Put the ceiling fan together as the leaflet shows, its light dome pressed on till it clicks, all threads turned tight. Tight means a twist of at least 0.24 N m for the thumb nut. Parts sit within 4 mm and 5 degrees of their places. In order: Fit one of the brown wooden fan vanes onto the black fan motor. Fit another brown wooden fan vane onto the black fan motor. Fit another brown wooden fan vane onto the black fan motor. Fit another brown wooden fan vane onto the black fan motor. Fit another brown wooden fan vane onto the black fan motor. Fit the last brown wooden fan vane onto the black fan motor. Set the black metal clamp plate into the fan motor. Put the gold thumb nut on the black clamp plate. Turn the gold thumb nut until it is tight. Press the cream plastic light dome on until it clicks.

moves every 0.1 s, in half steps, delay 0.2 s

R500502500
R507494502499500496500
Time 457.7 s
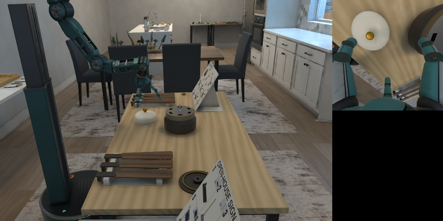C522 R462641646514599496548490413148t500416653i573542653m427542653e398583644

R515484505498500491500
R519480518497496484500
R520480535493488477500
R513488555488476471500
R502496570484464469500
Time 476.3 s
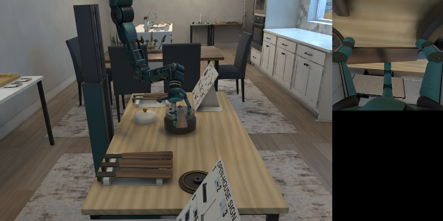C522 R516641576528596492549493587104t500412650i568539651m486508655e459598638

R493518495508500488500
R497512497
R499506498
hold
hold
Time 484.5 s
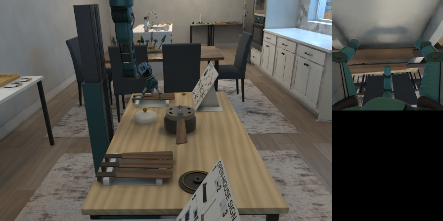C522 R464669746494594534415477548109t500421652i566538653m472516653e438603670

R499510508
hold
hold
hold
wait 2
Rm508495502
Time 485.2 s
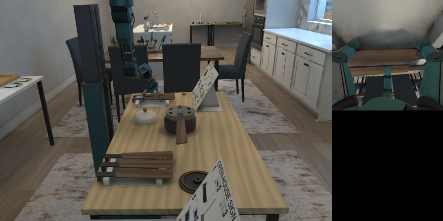C522 R464672749494594534415477548109t500421652i566538653m472516653e439603674

hold
Rm509495501
Rm512493498
Rm513492497
Rm513492496
Rt500496500m514492495
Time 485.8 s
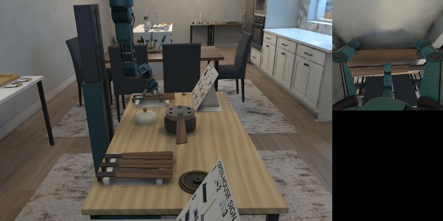C522 R464672749494594534415477548101t500421652i567538652m483510654e439603674

Rt500495500m514492494
Rt500495500i498499501
Rt500495499i497498501
Ri496498501
Rt500500499i495497501
R500502500
R500490500
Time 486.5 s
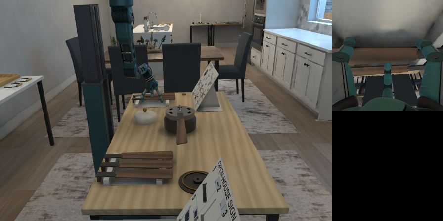C522 R464672749494594534415477548105t500412651i567539652m486508655e439603674

R502472499
R508450493502502496500
R517432483502504493500
R532424464505508488500
R548428442507512481500
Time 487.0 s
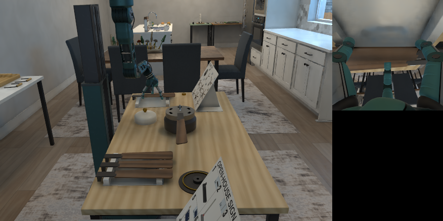C522 R465664748496594535415478548104t500412650i567539652m486508655e439603672

R563438421509518474500
R571444408509520471500
R576452402506522471500
R579458399505524472500
R581462398500524473500
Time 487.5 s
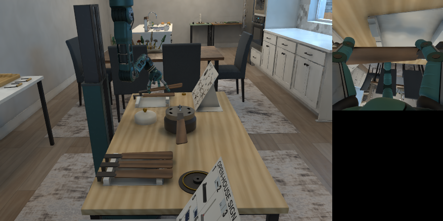C522 R481646729520590540419492559104t500412650i567539652m486508655e435604657

R581464398499522474500
R579466396496522477500
R579466396494524481500
R579468393491524484500
R579472393489524488500
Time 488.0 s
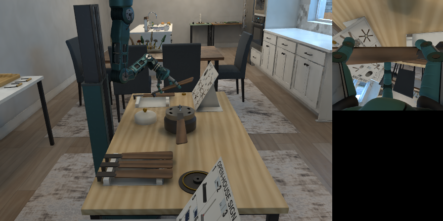C522 R500637705544583534431506572104t500412650i567539652m486508655e426602644

R581474392489522491500
R581474392490522495500
R581478389490520501500
R581482386491518505500
R580486385492514509500
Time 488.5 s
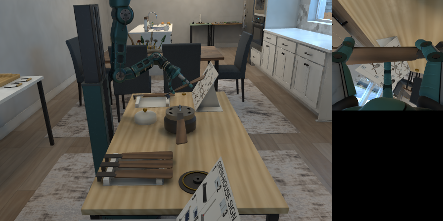C522 R522628673556581516450518584104t500412650i567539652m486508655e422603651

R577490382495512512500
R575494379497508518500
R572500379501504523500
R571506377504500526500
R566514375505498527500
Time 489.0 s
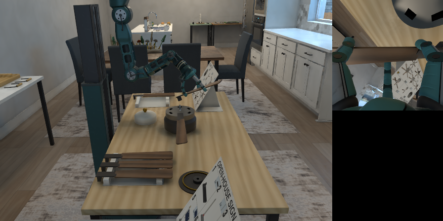C522 R541625642547588508456516588104t500412650i567539652m486508655e443604658

R561520378507494526500
R551528389508492525500
R539536410507494520500
R526540435506496516500
R514536461504498510500
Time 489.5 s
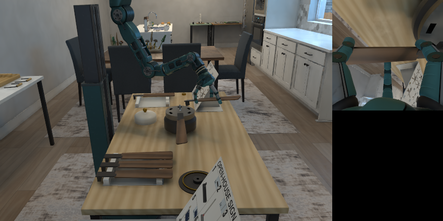C522 R556630611525596516450499587104t500412650i567539652m486508655e472595644

R508524479501498504500
R503514492
R502508496498500501500
hold
hold
